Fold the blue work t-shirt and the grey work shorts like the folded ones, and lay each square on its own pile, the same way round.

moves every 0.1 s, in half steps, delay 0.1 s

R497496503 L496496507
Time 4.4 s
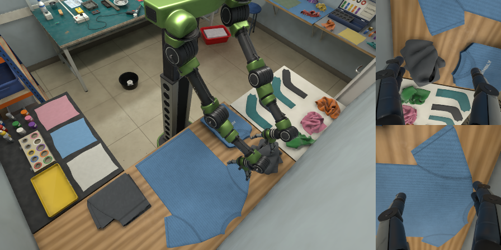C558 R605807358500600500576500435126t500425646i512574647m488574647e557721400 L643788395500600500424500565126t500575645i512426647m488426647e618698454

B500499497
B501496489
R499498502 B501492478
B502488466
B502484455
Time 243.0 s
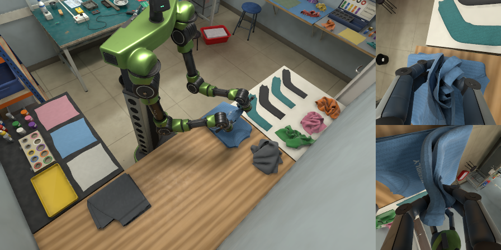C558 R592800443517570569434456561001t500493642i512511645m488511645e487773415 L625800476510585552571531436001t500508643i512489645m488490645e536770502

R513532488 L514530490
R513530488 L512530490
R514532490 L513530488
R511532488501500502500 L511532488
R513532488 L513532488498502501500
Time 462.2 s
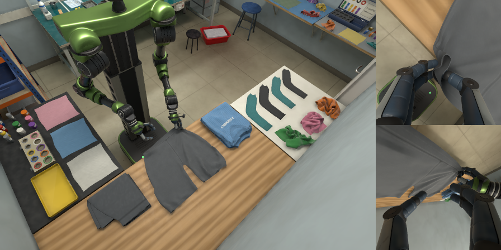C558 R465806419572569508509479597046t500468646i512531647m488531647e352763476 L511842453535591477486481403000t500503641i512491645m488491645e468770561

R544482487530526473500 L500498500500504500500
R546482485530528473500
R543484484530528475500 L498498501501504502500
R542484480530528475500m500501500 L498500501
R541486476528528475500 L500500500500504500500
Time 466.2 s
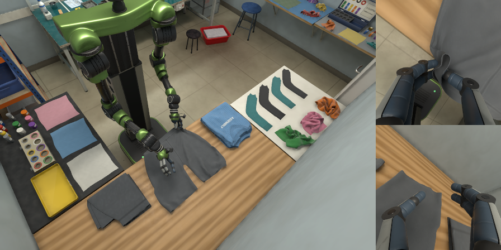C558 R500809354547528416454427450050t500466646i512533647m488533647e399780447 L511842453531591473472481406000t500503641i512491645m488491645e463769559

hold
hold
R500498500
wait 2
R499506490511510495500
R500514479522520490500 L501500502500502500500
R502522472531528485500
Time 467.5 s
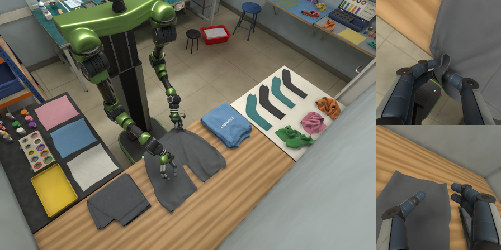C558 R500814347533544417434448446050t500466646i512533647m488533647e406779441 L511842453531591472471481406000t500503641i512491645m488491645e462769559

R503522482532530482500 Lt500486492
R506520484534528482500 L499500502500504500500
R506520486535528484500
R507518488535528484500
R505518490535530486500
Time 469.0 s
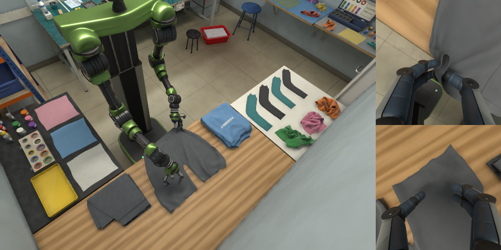C558 R505826341513585450402503480051t500465646i512533647m488533647e420774426 L511842453530591471467481407000t500503641i512491645m488491645e461769558

hold
R500498500504502499500
hold
hold
hold
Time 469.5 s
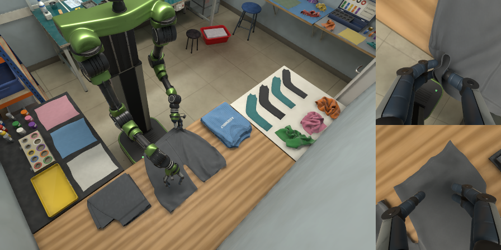C558 R506826340513587453402506484051t500465646i512533647m488533647e421774425 L511842453529591470467481408000t500503641i512491645m488491645e461769558

hold
R499496502 L501500502
R499488502e500490500 Le501492496
R499478502e500480500 Le504484493
R499468502e500468500 Le506472492
R499462502e500462500 Le507468490
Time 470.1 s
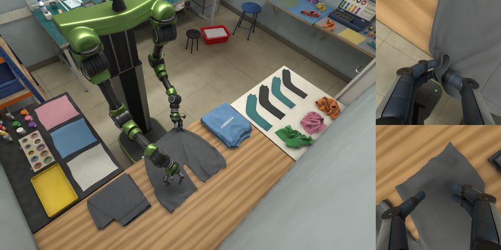C558 R506824340513588453402506484051t500465646i512533647m488533647e421773425 L511842453530591470467481408000t500503641i512491645m488491645e461768558

R499460502e500460500 Le507466490
R500462500e502462499 Le507468490
R500470500e502468499 L499498502e506474492
R500480500e500480500 Le505484495
L498498501
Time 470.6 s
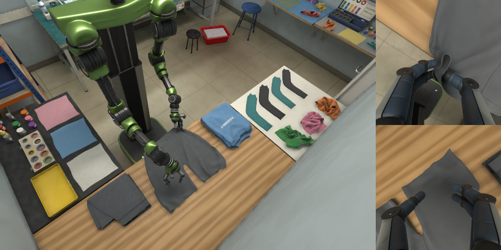C558 R506817340513588453402506484051t500465646i512533647m488533647e421765425 L511842453529591470467481408000t500503641i512491645m488491645e462762556

hold
hold
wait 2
B500500501
L496498501 B500500502
L494498500500502500500 B501500504
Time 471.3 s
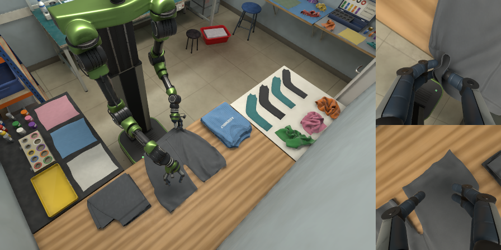C558 R506816341513588453402506484051t500465646i512533647m488533647e421764425 L511842453530591470467481408000t500503641i512491645m488491645e462761555

L493498498 B502499506
L493500496500504500500 B502499508
R498498501 L491500492500504500500 B502499509
L488500493500506500500 B503500510
L485498492500506500500 B503499512
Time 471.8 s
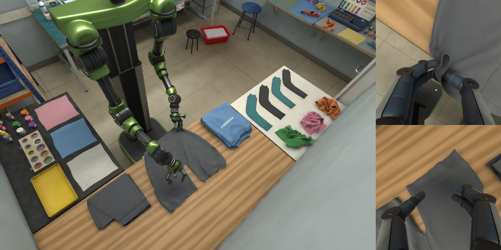C558 R510816341514588454402506481051t500465646i512533647m488533647e423764424 L511842453530591471468481407000t500503641i512491645m488491645e462761556

L485498492500508500500 B503499514
L485498490500508500500 B504499515
L482498488500508500500 B504499516
L482500487500508500500 B504499518
L479500485500508500500 B505498519
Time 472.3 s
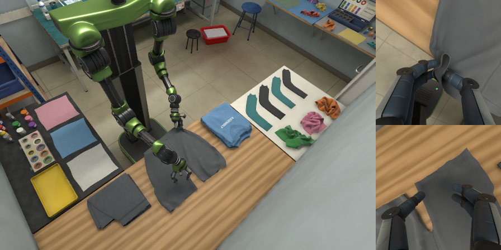C558 R518816344516588455403506476051t500465646i512533647m488533647e427764422 L511842453530591471467481407000t500503641i512491645m488491645e462761556

L477498486500510500500 B506498520
L477498484500510500500 B505498521
L476498482500510500500 B505499522
L476498482500510500500 B506499523
L474498482500512500500 B506499523
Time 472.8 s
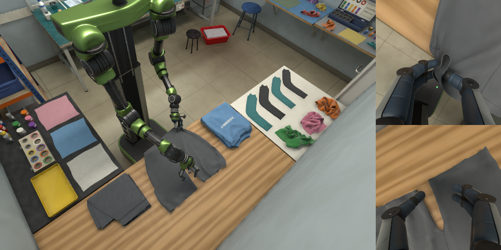C558 R531816349520588456405506469051t500465646i512533647m488533647e434764420 L511842453530591471468481407000t500503641i512491645m488491645e463762557

L474500482501512502500 B506498524
L474500482501512502500 B506498525
L472498481500512500500 B506498525
L472498481498514501500 B506498525
L472498481498514501500 B507498526
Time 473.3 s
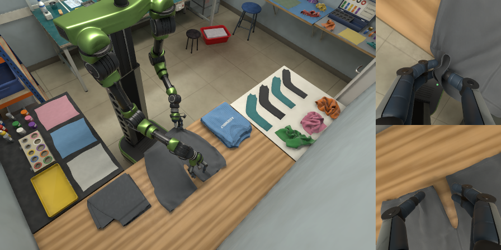C558 R545816356523588458408506461051t500465646i512533647m488533647e443764418 L511842454530591472468481407000t500503641i512491645m488491645e463763557

L472500481498512501500 B507498526
L473500479500512500500 B507498526
L473500479500512500500 B506498526
L472498481500512500500 B506498526
L472498481500512500500 B506499525
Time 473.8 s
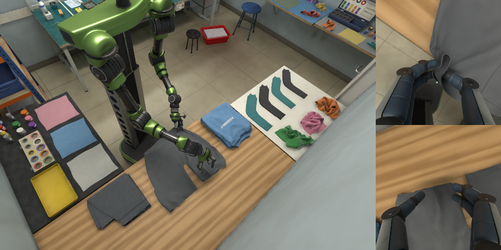C558 R560816364527588460412506453051t500465646i512533647m488533647e452764417 L511842454530591471468481407000t500503641i512491645m488491645e462763557

L472498481500512500500 B507499525
L474500480500512500500 B506498524
L474500482501512502500 B506498524
L474498482500512500500 B506498523
L474498482500512500500 B506499522
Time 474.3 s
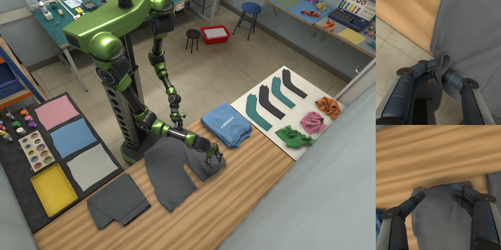C558 R573816374531588463417506445051t500465646i512533647m488533647e460764416 L511842454530591471468481407000t500503641i512491645m488491645e462764557

L477498484500512500500 B505498521
L479498483498510501500 B505499520
L479498485498510501500 B505498519
L480500487500508500500 B505499518
L480500489500508500500 B504499517
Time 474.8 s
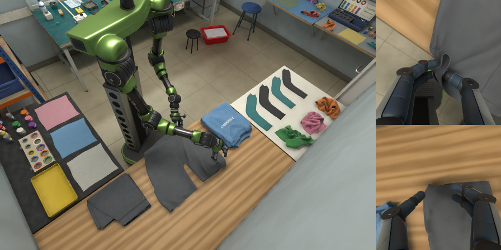C558 R583816382533588465421506439051t500465646i512533647m488533647e468764417 L511842454530591471468481407000t500503641i512491645m488491645e461764557

L482500488501508502500 B504499515
L483498490501508502500 B503499514
L485498490500506500500 B503499512
L487498491500506500500 B502499511
L490498493 B502499509
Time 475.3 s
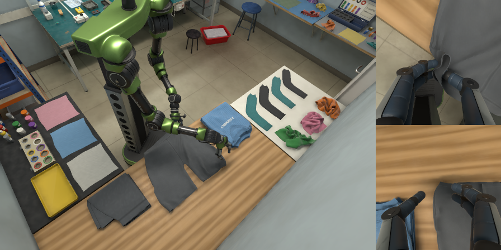C558 R590816389535588467424506435051t500465646i512533647m488533647e473764417 L511842454530591471468481407000t500503641i512491645m488491645e460765557

L490500495500504500500 B502499508
L490500495 B502500506
L493500496500502500500 B501500505
hold
hold
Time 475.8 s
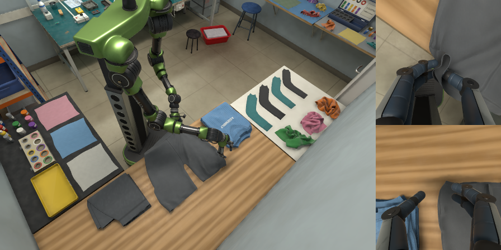C558 R593816393536588468426506433051t500465646i512533647m488533647e476764418 L511842454530591471468481407000t500503641i512491645m488491645e460765557

hold
hold
hold
hold
hold
hold
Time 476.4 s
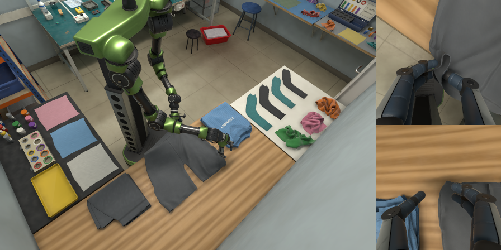C558 R593816393536588468426506433051t500465646i512533647m488533647e476764418 L511842454530591471468481407000t500503641i512491645m488491645e460765557

R498500501
R496502499499502502500
R496506499499504504500t500501500
R496510499497504505500
R498514499498506507500i500499500m500499500
R498518499498506507500
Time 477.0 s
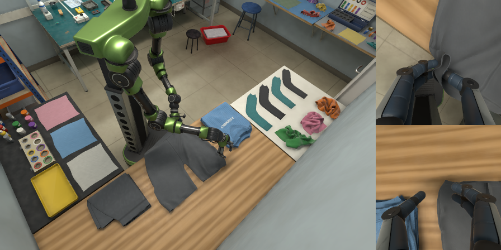C558 R593818393533588467425504434050t500466646i512533647m488533647e476763418 L511842454530591471468481407000t500503641i512491645m488491645e460765557

R498520499498508509500t500501500
R495524497498508509500i500499500
R495526497498508509500
R496530499498508509500t500501500i500499500m500499500
R498530499496506509500
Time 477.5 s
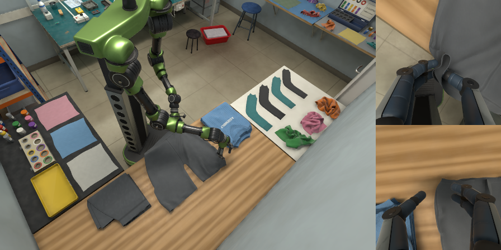C558 R592823392526590464421498438049t500467646i512532647m488533647e479762418 L511842454530591471468481407000t500503641i512491645m488491645e460765557

R498532501496506509500t500504499i500497499m500497499
R498534499496508509500t500501500i500499500m500499500
R498536501498508507500t500504500i500497500m500497500
R498536501498508507500t500500501i500500501m500500501
R498538501498506507500i500499500m500499500
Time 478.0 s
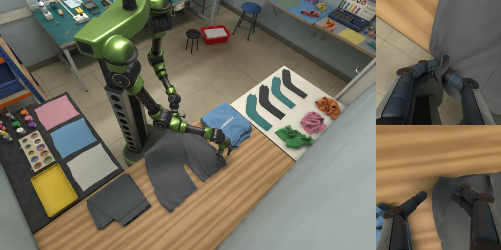C558 R592830392518590461418491443043t500470645i512530647m488530646e484760418 L511842454530591471468481407000t500503641i512491645m488491645e460765557

R498538501498506507500t500499500
R499540498
R499540498
R499536498
R499530498
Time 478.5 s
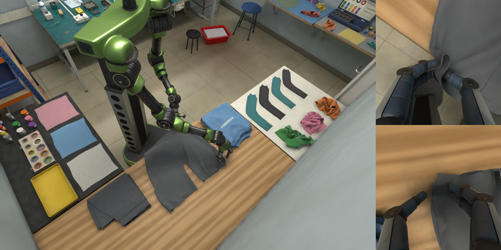C558 R592839391513590459417488446043t500469646i512530647m488530647e489757417 L511842454530591471468481407000t500503641i512491645m488491645e460765557

R499520498500500500500
R500512500
R498506501
hold
Rt500499500
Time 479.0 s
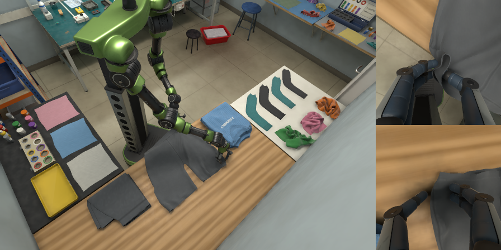C558 R592843391513590459417488446043t500470645i512530647m488530646e492756417 L511842454530591471468481407000t500503641i512491645m488491645e460765557

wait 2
Rt500501500i500499500m500499500
R496502499t500506499i500495499m500495499
R493500498t500514497i500489498m500489498
Rt500516495i500488497m500488497
R493498498t500519494i500485496m500484496
R493498498t500510497i500491498m500491498
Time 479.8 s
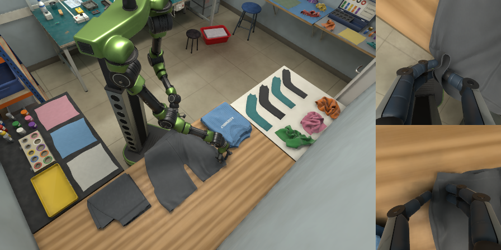C558 R592843391513590459417488446022t500482642i512521645m488521645e491756417 L511842454530591471468481407000t500503641i512491645m488491645e460765557

Rt500502501i500496500m500496500
R493498498t500498503
Rt500498503i500500502m500500502
R493498498t500500501i500499501m500499501
R495498497t500502500i500498500m500497500
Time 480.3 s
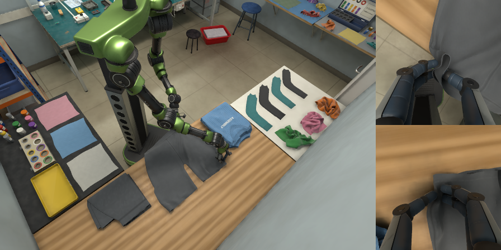C558 R591843390513590459417487446007t500489642i512513644m488513644e490757417 L511842454530591471468481407000t500503641i512491645m488491645e460765557

R495498497t500504499i500496499m500496499
R495498497t500505499i500496499m500496499
R493498498t500506498i500495499m500495499
Rt500508497i500492498m500492498
R493498498t500511495i500491497m500490497
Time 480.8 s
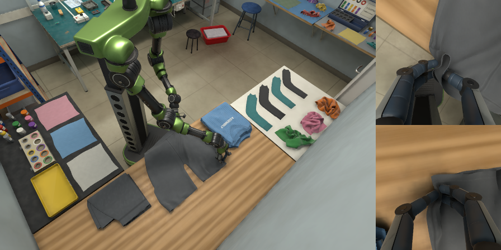C558 R590843390513590459417488446000t500492642i512509644m488510644e489757417 L511842454530591471468481407000t500503641i512491645m488491645e460765557

Rt500513494i500489496m500488496
R495500497m500488495
hold
Rt500514492i500489495m500487494
Rt500516492i500488495m500486494
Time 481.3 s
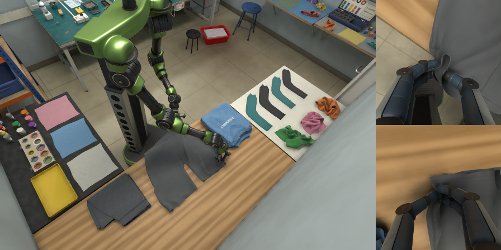C558 R589843389513590459417487446000t500493642i512507644m488509645e489758417 L511842454530591471468481407000t500503641i512491645m488491645e460765557

R498498501
hold
Ri500487494
hold
hold
Rm500485493
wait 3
R498496499 L498498499
R496494499 L496496499499502498500
R495490497 L495494497497504497500
R495486497 L493492498496506495500
R495482495 L493490498496506495500
R494478493 L491486496496506495500
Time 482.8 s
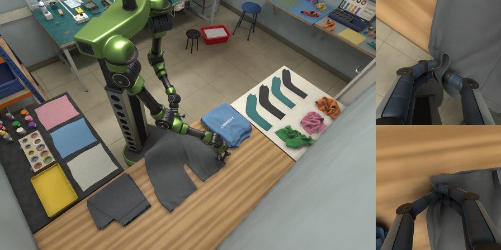C558 R589842389513591459417487446000t500493642i512507644m488509645e487758417 L510841453531590470466480408000t500503641i512491645m488491645e460765558

R491476492501498498500 L491484496496508493500
R490472493 L490482495495508491500
R487468491 L488482493493510490500
R486464487499498498500 L485480490493512490500
R483462484 L485478490493514490500
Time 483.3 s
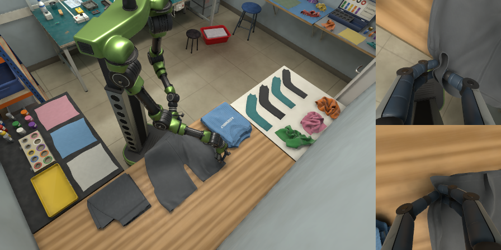C558 R587837388514591460417489445000t500493642i512507644m488509645e483760417 L509838452534587465460480411000t500503641i512491645m488491645e460764560

R479456483499498496500 L484474488492514488500
R476452480 L482474488490514486500
R471450477 L480472487490516486500
R470446473501498498500 L478470488490516486500
R467444472501498498500 L479468485489518484500
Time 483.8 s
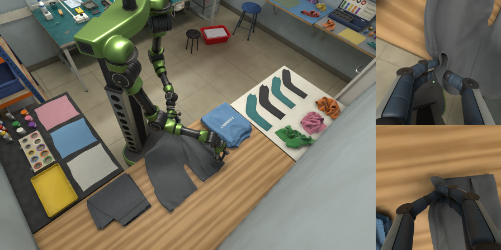C558 R583828384516590460418490444000t500493642i512507644m488509645e476763417 L506833450537582456449478417000t500503641i512491645m488491645e460763563

R464444469501498498500 L477470484489518484500
R462444467499498498500 L479470483489518484500
R459444466499498498500 L477470484489516484500
R459444466499498496500 L477468484489516484500
R457446465 L477470484490516486500
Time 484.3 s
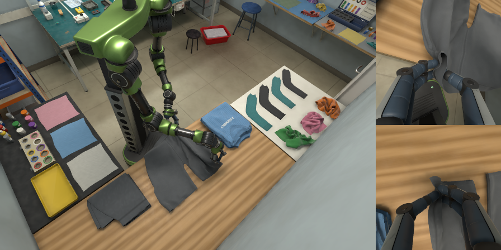C558 R576816377519590461419492442000t500493642i512507644m488509645e469766416 L501827446540573445437479426000t500503641i512491645m488491645e462762566

R457446465499498498500 L477472484492518486500
R457448465499498498500 L477474484491518484500
R459452466499498498500 L477474484489518484500
R459454466501498498500 L477476484489516484500
R459456466501498498500 L477476484490516486500
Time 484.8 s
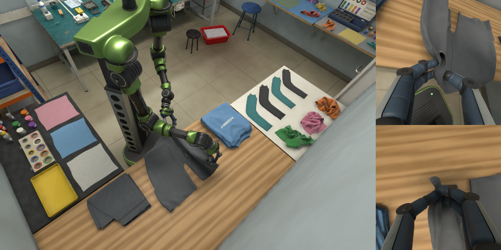C558 R567805370522590461419494441000t500493642i512507644m488509645e463767416 L497820442540564435426481436000t500503641i512491645m488491645e463761568

R457456466 L477478484489518484500
R459454466499498498500 L479478483489518484500
R459454466499498498500 L477478484489518484500
R459454466499498498500 L476476482490516486500
R457456466499498498500 L476478482490516486500
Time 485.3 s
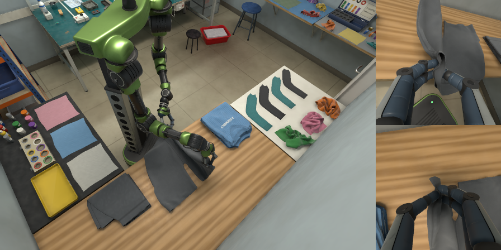C558 R558795362524589462420496440000t500493642i512507644m488509645e459768415 L492816438538554425416486447000t500503641i512491645m488491645e465761569

R457458465499498498500 L476478482489516484500
R457460465499498498500 L476480482491518484500
R457464465501498496500 L476482482491518484500
R457466466 L476484482491518484500
R457472466499498498500 L476488482489516484500
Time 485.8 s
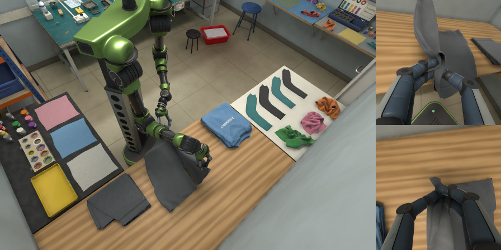C558 R549787355526589462421497438000t500494642i512507644m488509645e457768414 L487811434534545417409492459000t500503641i512491645m488491645e467762568

R459476466499498498500 L476490482490516486500
R459486466499498498500 L477494484491518484500
R459492466501498498500 L477498484495518483500
R457502466501498498500 L476502482500520479500
R457512466503500497500 L476504480504518476500
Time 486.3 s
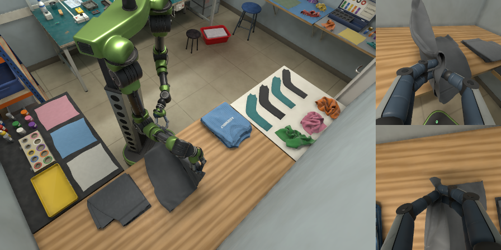C558 R541783348529588463422499437000t500494642i512507644m488509645e455768413 L482809430528535411404501471000t500503641i512491645m488491645e468763566

R457522466503500497500 L476510480505520476500
R460528468503500497500 L477512484505518476500
R471520479501500498500 L484510488506514484500
R485512490
Lm500514494
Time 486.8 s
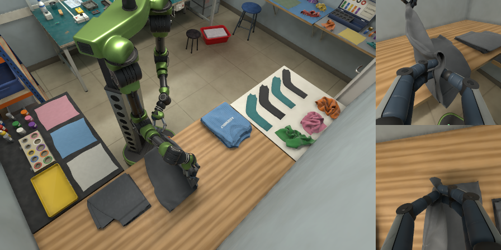C558 R532787341531589466423502437000t500494642i512507644m488509645e452768413 L478811426521533408403518484000t500503641i512491645m488492645e470764561

hold
hold
hold
hold
hold
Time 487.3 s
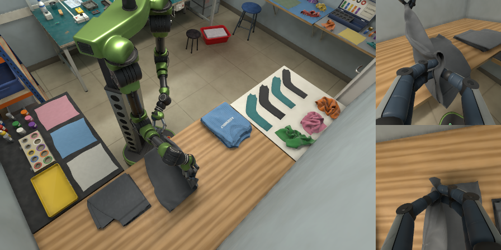C558 R532788340531589465422502437000t500494642i512507644m488509645e452768413 L477811425521534408403518485000t500503641i512491645m488492645e470765561

hold
hold
L497498503499500498500
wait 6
R496500501 L498500501
R485514492501500498500 L492506494502506491500
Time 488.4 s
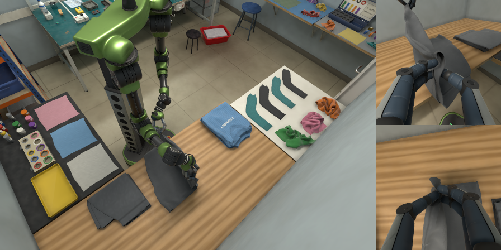C558 R532788340531589465422502437000t500494642i512507644m488509645e452768413 L477811425521534408403519485000t500503641i512491645m488492645e470764561

R473530479 L484514488503512482500
R462544469503498497500 L477520484506518477500
R460550468503498497500 L476524480507520475500
R460552468503498497500 L476524480507520475500
R460552468503500495500 L476524482507520473500
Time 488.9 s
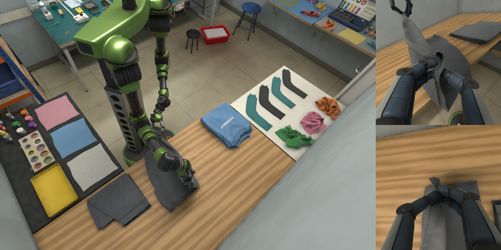C558 R526795335533589467423505436000t500494642i512507644m488509645e451769413 L474815422516534407405532495000t500503641i512491645m488492645e471766558

R460552468503500495500 L477524484507518473500
R460550470503500497500 L475524484507518473500
R461548472503500497500 L476524482507518475500
R463544471503500497500 L476522482507520475500
R462544469503500497500 L478522481507520475500
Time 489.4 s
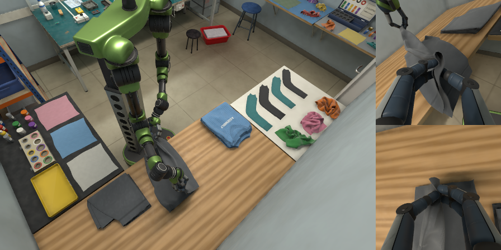C558 R518807328536588470424509436000t500494642i512507644m488508645e449769412 L469820418510536407414550510000t500503641i512491645m488492645e474767552

R462544469503498497500 L477524484507520475500
R463546471 L477524484507520475500
R463546473503500497500 L477526484507520473500
R463546471503500495500 L479524483507520473500
R463546471 L477526484507520473500
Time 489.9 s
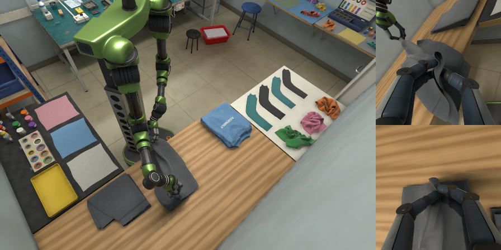C558 R510817322538588473424513436000t500494642i512507644m488508645e449768409 L464826414504539408427564524000t500503641i512491645m488492645e475769545

R465546473503500497500 L479524483507518475500
R466546474503500497500 L477526484507518475500
R468544476 L479524485507518475500
R469542480501500498500 L479524485507518475500
R472538481501500498500 L480522487507518475500
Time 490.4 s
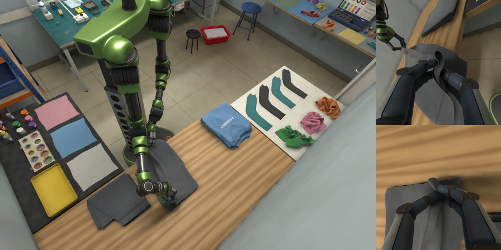C558 R503828316541588475425516436000t500494642i512507644m488508645e449767402 L459831410499543410445575537000t500503641i512491645m488492645e475769537

R474534482503498497500 L482520488506516477500
R477530484 L483518490505516480500
R480526487501500498500 L485516492505514482500
R483524490501500498500 L486514494506512484500
R485520492 L488510493504510486500
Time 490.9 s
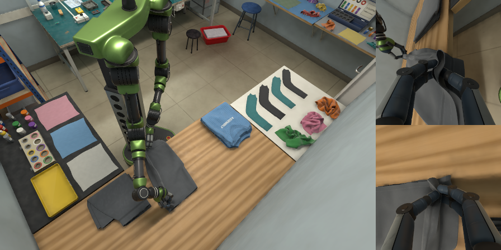C558 R498835312543587477426519436000t500494642i512507644m488508645e448765396 L456836407496547412462581545000t500503641i512491645m488492645e475770531

R488518493502500499500 L488510495503508489500
R490514495 L491510496503508489500
R490512495502500499500 L493506496502506491500
R493508496 L493506498502506493500
R493506498 L496504499501504496500
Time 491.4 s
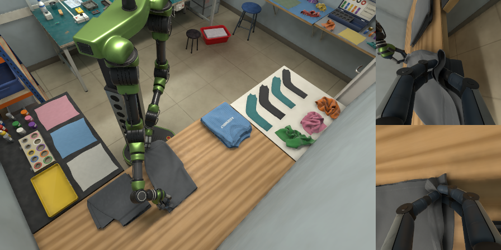C558 R496839310543587478426521436000t500494642i512507644m488508645e448764392 L454838406494549413472583549000t500503641i512491645m488492645e474770527

L496502501
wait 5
R501498502
hold
hold
Rt500514493i500489495m500487495 Lt500488494i500514494m500512495
R499496502t500506498i500495499m500494498 Lt500496499i500508497m500506498
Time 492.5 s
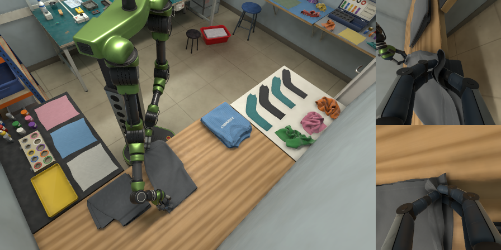C558 R495840310544587478426521436000t500494642i512507644m488508645e448763391 L453839406494550413474583550000t500503641i512491646m488492645e474770527

R496498501t500494502i500505501m500504501 L500498500t500509503i500498500m500496501
R493498496498500501500t500490503i500508502m500507501 L501494498t500512504i500495501m500493502
R490500493497500503500t500486503i500512501m500511501 L503490495t500516504i500491501m500490501
R490500493495500505500t500490502i500508501m500508501 L501490496
R490502495495500505500t500493501i500507501m500507501 L499492498t500508500i500493500m500493500
R490502493t500497500i500503500 L498494501t500503500
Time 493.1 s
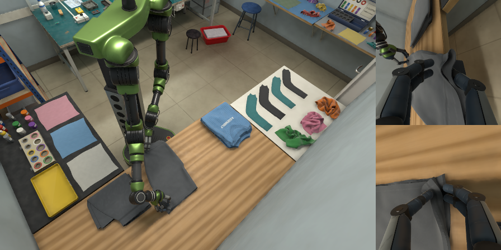C558 R494840309542588476426518436021t500480646i512518646m488518646e448763391 L454838405494550414474583550020t500520646i512483647m488482646e474769526

R489504491495500504500t500497500i500503500m500504500 L497494503t500504500i500494500m500495500
R488504489495500504500i500502500m500502500 L495496505t500503500m500496500
R490504486495500505500t500499500 L492498509t500505500i500495500m500495500
R489502484 L489498513
R489500482497500505500 L488498518t500504500i500496500m500496500
